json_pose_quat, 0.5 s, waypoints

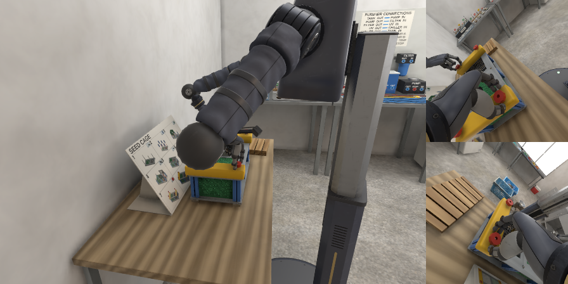R 514 -214 183, 0 0 -100, -95 -31 0, 37, tips 15 21 125, 24 73 126, 6 73 126, -10 40 66, -21 39 59. L 263 71 183, 0 0 -100, -14 99 0, 38, tips 14 -21 124, 24 -73 126, 6 -73 125, -10 -40 66, -21 -40 59. Base. Camera -69 875 647, 43 -81 -40, -89 -46 -3
{"right": {"position": [0.514, -0.214, 0.183], "rotation": [0.001, -0.808, 0.589, 0.002], "gripper": 0.037, "thumb": [0.015, 0.021, 0.125], "index": [0.024, 0.073, 0.126], "middle": [0.006, 0.073, 0.126], "ring": [-0.010, 0.040, 0.066], "little": [-0.021, 0.039, 0.059]}, "left": {"position": [0.263, 0.071, 0.183], "rotation": [0.001, -0.071, 0.997, -0.002], "gripper": 0.038, "thumb": [0.014, -0.021, 0.124], "index": [0.024, -0.073, 0.126], "middle": [0.006, -0.073, 0.125], "ring": [-0.010, -0.040, 0.066], "little": [-0.021, -0.040, 0.059]}, "base": [0.000, 0.000, 0.000]}

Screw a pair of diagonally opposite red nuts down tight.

{"right": {"position": [0.514, -0.214, 0.182], "gripper": 0.023, "thumb": [0.015, 0.025, 0.124], "index": [0.024, 0.061, 0.126], "middle": [0.006, 0.062, 0.126]}, "left": {"position": [0.263, 0.070, 0.183], "rotation": [0.000, -0.070, 0.998, -0.001], "gripper": 0.024, "thumb": [0.015, -0.024, 0.124], "index": [0.024, -0.063, 0.125], "middle": [0.006, -0.064, 0.125], "ring": [-0.010, -0.041, 0.066], "little": [-0.022, -0.040, 0.059]}}
